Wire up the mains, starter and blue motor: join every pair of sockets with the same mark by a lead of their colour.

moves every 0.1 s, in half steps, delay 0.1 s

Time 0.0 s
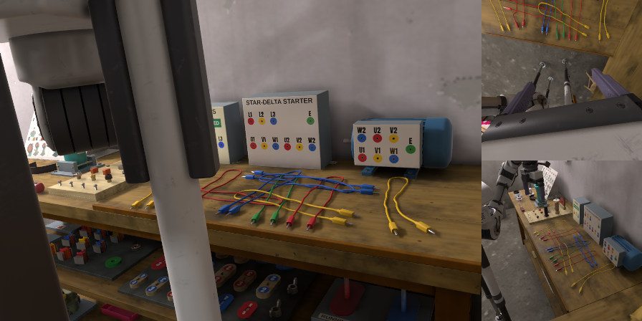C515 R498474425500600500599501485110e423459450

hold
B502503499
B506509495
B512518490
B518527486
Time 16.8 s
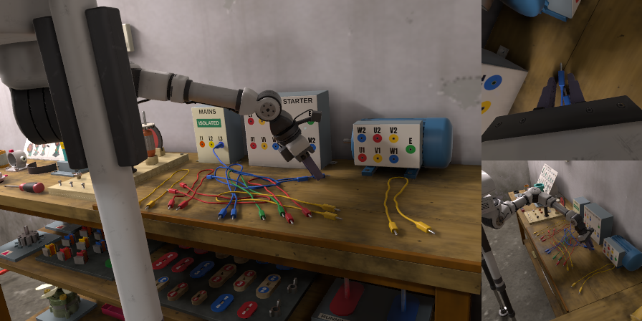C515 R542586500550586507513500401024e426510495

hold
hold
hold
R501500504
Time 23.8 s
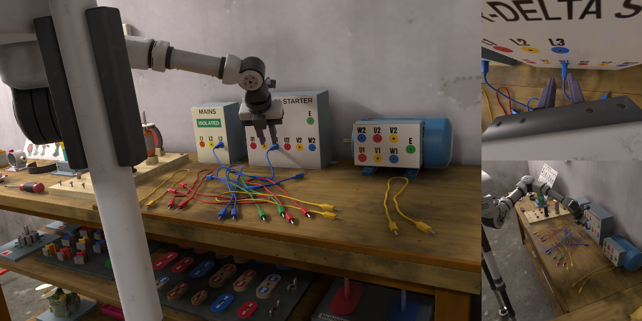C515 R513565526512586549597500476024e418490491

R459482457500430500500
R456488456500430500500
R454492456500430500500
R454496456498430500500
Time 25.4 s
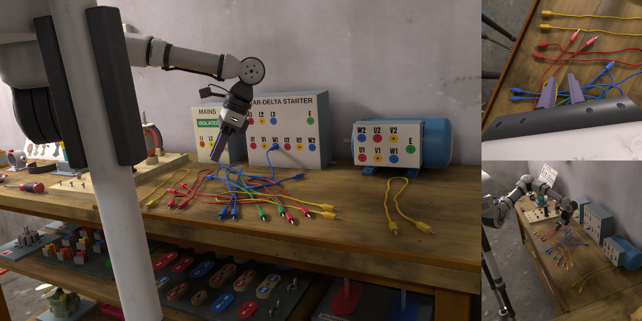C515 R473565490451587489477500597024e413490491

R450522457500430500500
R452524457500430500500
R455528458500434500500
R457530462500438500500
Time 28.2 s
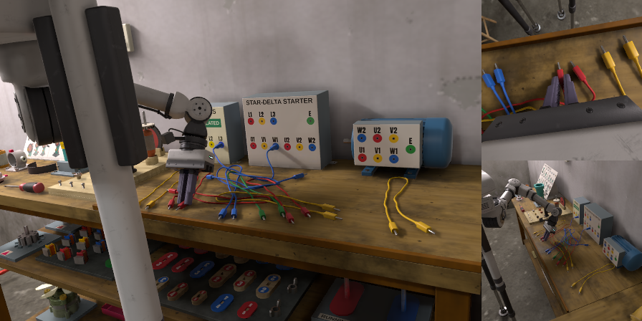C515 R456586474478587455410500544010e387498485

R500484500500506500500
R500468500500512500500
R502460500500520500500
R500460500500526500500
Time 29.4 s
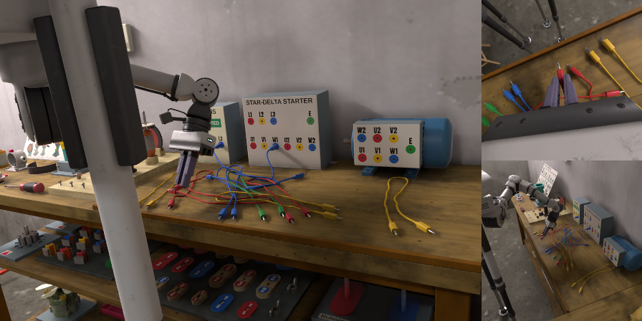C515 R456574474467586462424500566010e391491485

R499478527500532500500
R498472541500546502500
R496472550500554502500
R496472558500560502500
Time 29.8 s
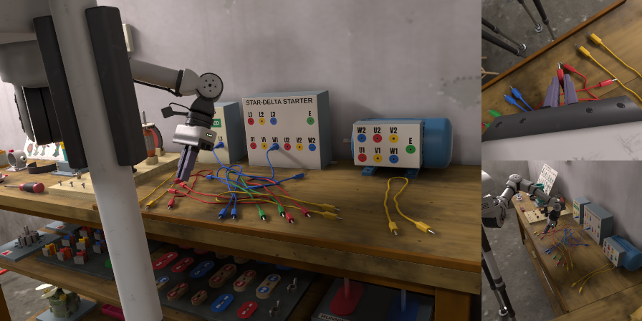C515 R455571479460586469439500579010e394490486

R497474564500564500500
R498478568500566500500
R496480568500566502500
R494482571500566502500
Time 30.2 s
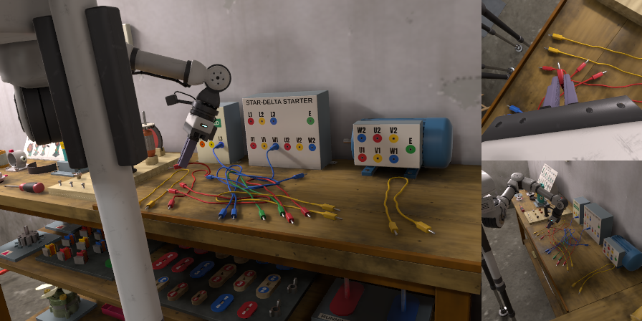C515 R455565494450586492484500599010e399486486

R494484571500564502500
R494486573500564500500
R496488572500566500500
R495488575502566500500
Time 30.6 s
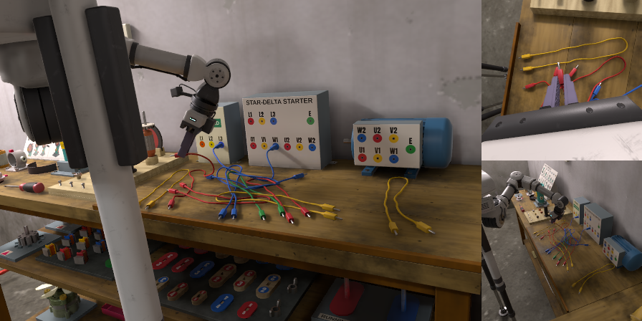C515 R454563507450586512524501597010e398484485

R495490575502566502500e469496486
R495492575500566502500e455524489
R497494574500566502500e451528488
R495496575500566500500e447516480
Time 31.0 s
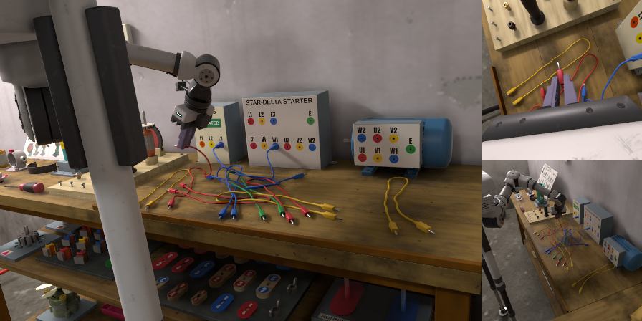C515 R453560522460585534565500576010e392484483

R494496573502566500500e452504477
R494500569502566500500e452508475
R496504568502566500500e454514477
R497508566500566500500e457520478
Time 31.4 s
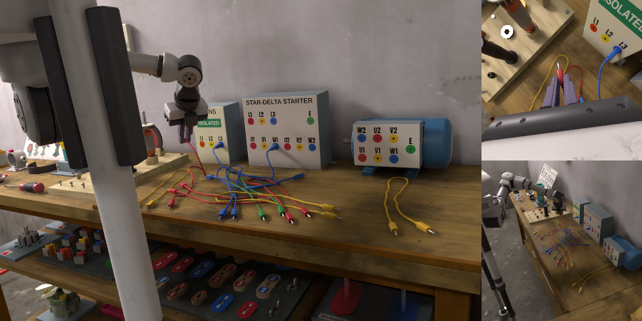C515 R452560537480585548592500539010e382487479

R499510564500566502500e460526482
R498518560502566500500e464534485
R499524555502564500500
R499532547502560500500
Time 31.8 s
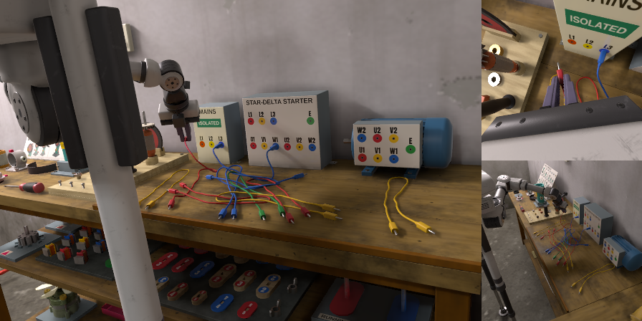C515 R452563551507585552599500487010e372494474

R502536538502556500500e487526497
R503540526500548500500
R501538516500536500500
R502524508500522500500
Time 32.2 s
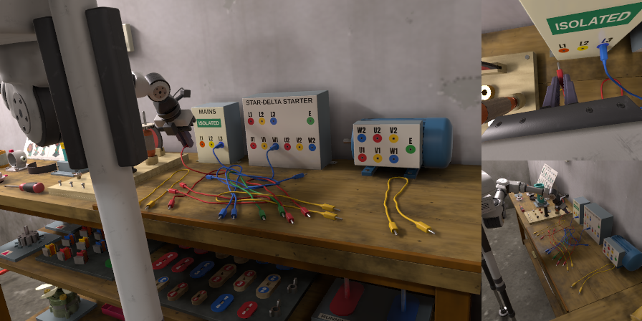C515 R453569558524585548589500455010e371498474

hold
hold
hold
R509496502502500500500
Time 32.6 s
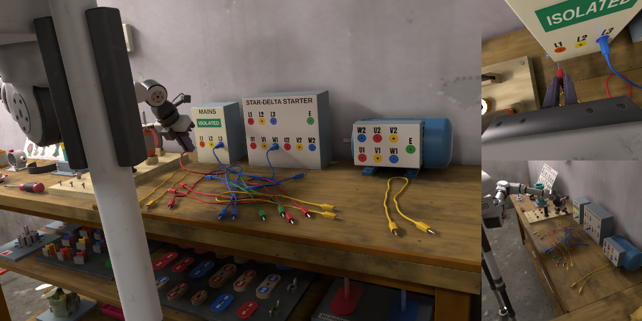C515 R453572559529584545585500447010e370501474

R520494506
R522494510502500500500
R517496513
R509498513
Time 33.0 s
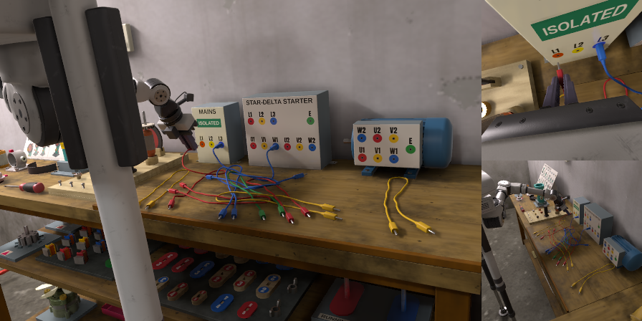C515 R456571560529584546585500447010e372501476

R506498509
R506500509
R508500511
R509500513502500500500
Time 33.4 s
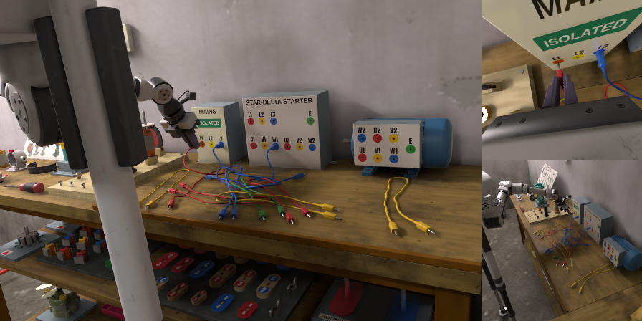C515 R458571562529584546585500447010e374502478

R509498516
R510500518502500498500
R513500522504500497500
R513500524
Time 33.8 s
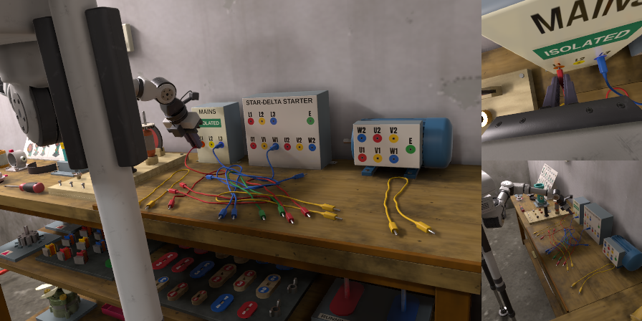C515 R459571565529584546585500447010e376503479

R513502524
R513502524505498497500
R511502522
R507500515
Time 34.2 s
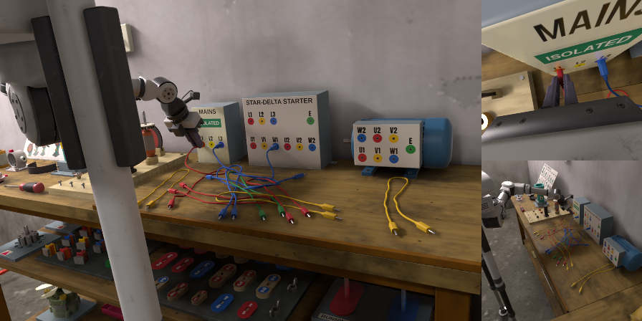C515 R459571565529584546584500446010e377503480

R501500506504498499500
hold
R503500505
R503500505502500498500
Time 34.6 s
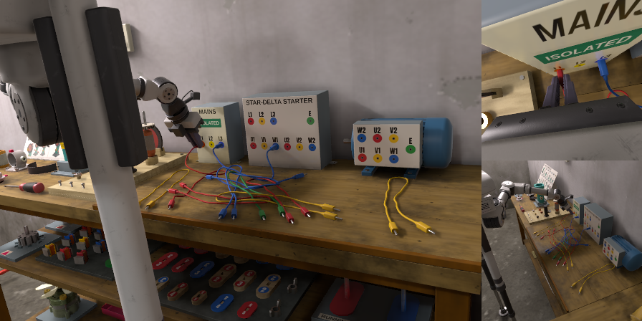C515 R459571565529584546585501447010e377502479

hold
hold
R503500505502500500514
hold
hold
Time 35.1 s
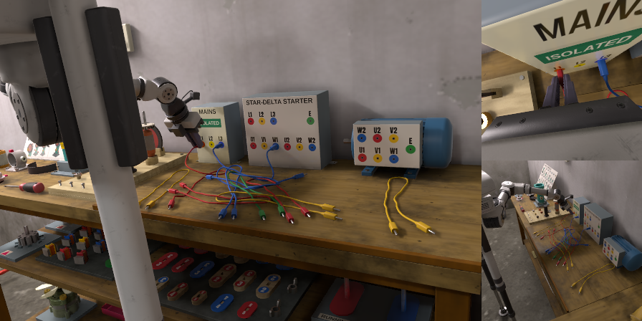C515 R459571565529584546585500447010e377502479

hold
hold
hold
R498496498500498500500
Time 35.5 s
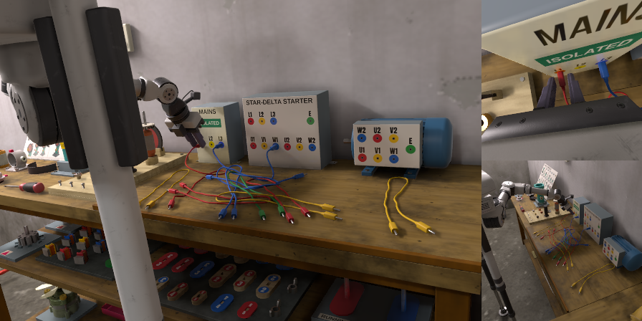C515 R460571566529583547585500447024e377503479

R493482487500492500500
R486464472498484500500
R479452449498472500500
R478450431496462501500
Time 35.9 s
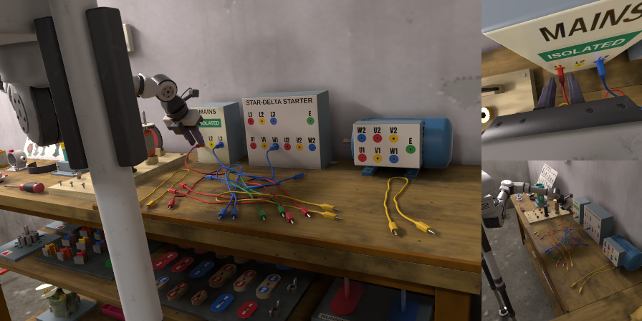C515 R458568563526584548587500452024e376499478

R480464412496450501500
R483482399496444501500e494454479
R488502392496440501500e495496495
R492516393498438500500e502514508
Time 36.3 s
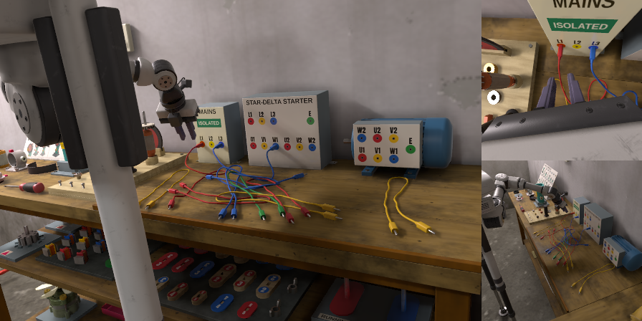C515 R454560546510585552598500482024e373487472

R495530395498438500500
R495538397498442500500
R494546403496446499500
R495552415496452499500
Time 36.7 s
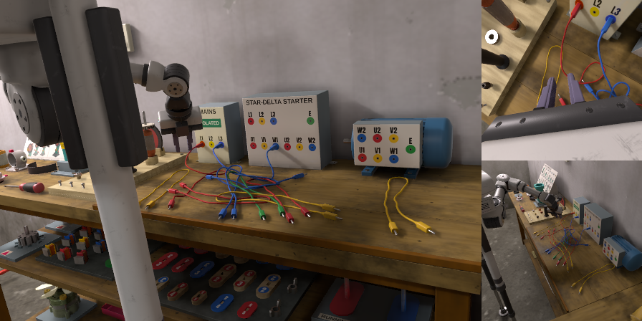C515 R452565525488586550597500524024e375489475

R495550438498464500500
R497542458498476500500
R498524478
hold
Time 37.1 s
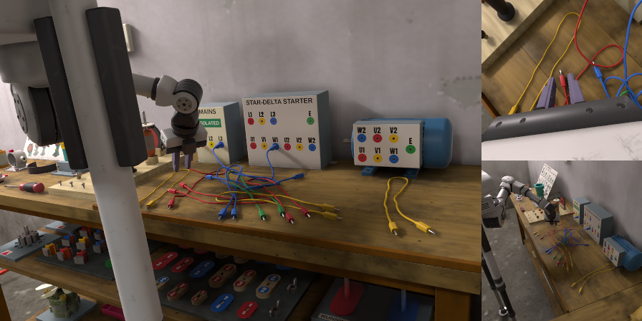C515 R451575511475586544587500550024e381494480

R500500500500500500500
hold
R500502500500500500497
R500514500
R502526500
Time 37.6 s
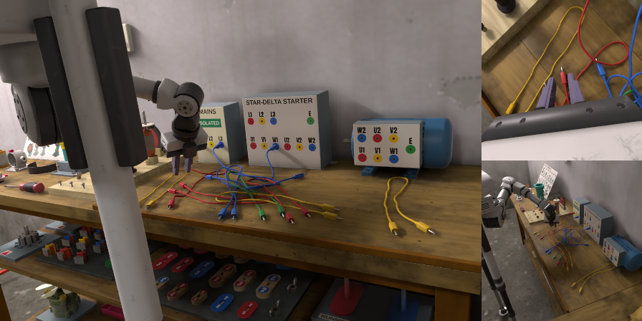C515 R451576511475587543587500550024e381494480

R502534500500502500500
R502534500
R500530498
R500524500
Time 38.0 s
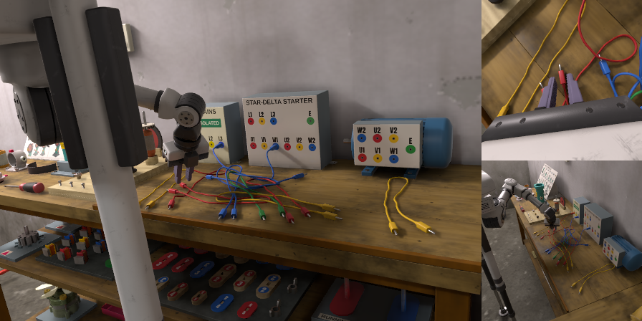C515 R451583510475587544587500549021e382498481

R500518500
R500512500
hold
hold
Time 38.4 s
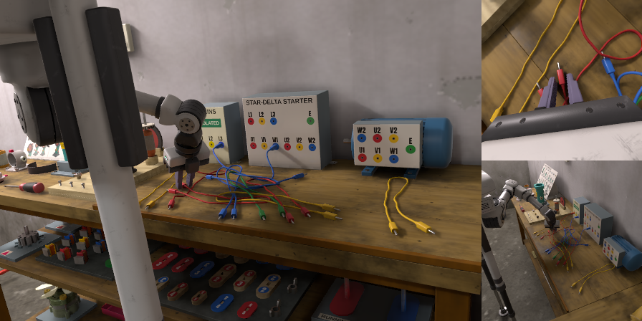C515 R451586510475587544587500549021e382500482

R500500500500500500479
hold
hold
hold
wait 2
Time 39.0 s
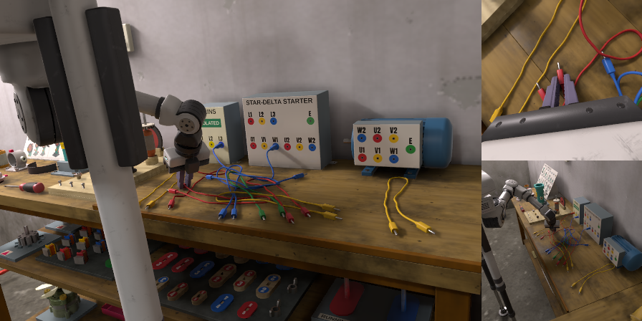C515 R451586510475587544587500549010e382500482

R500498500
R500484500500506500500
R500468500500512500500e485482487
R500460500500520500500
